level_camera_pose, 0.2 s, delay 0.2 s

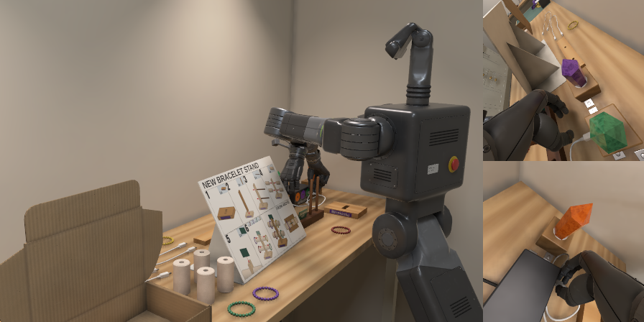R 307 556 1953, -14 97 -22, 65 26 71, 6, tips 15 36 124, 25 56 126, 7 57 126, -10 43 56, -22 42 51. L 183 514 1756, 9 98 18, 49 -20 85, 31, tips 15 -24 124, 23 -70 125, 6 -70 125, -10 -40 66, -21 -39 59. Base. Camera 604, 0 22 98, 100 -1 0
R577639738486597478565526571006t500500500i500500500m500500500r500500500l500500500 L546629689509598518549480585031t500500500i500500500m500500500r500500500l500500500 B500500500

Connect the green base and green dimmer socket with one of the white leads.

R576639739486597478565526571000t500503498i499502499m500501498r500498504l501498503 L546629689509598518549480585032i501500500r500500499
